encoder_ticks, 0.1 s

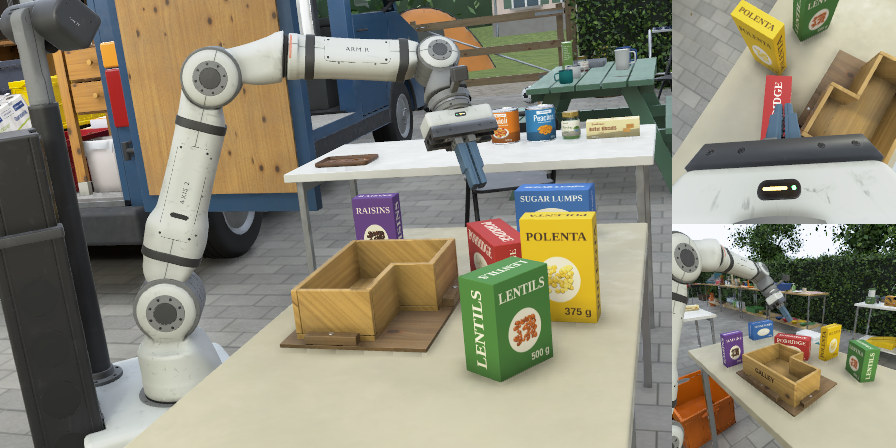R joints 19 14 85 -36 76 -94, 519 -298 179, -8 -58 -81, -99 14 0, 2. Torso joints 235. Base. Camera -139 -1410 442, 34 91 -23, 92 -37 -12
2269,2210,3017,1633,2909,983,2,235,0,0,2048

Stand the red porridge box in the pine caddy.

2249,2257,2996,1622,2936,1066,39,234,0,0,2048
